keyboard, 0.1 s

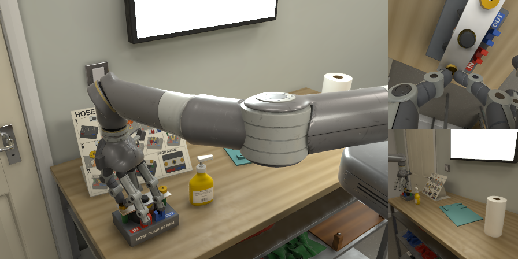R -186 582 754, 0 100 0, 84 0 -55, 1, tips 0 -14 176, 30 95 176, 0 10 178, -30 99 175. Base. Camera 1535, -1 46 89, 100 1 0

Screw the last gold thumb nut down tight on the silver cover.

> a1 e7 x1
